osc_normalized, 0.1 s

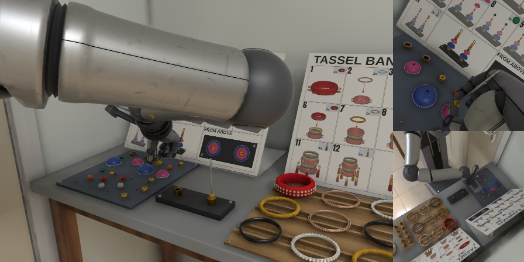R 524 -45 842, 4 33 -94, 99 -13 0, 1, tips 14 28 90, 16 47 92, 6 36 57, -8 35 50. Base. Camera -114 -461 1143, 86 42 -29, 43 -90 -3

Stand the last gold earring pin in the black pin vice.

[-0.063, -0.087, 0.006, 0.000, 0.000, 0.000, 0.99, 0.000, 0.000, 0.000, 0.000, 0.000, 0.000, 0.000, 0.000, 0.000, 0.000, 0.000, 0.000, 0.000, 0.000, 0.000]
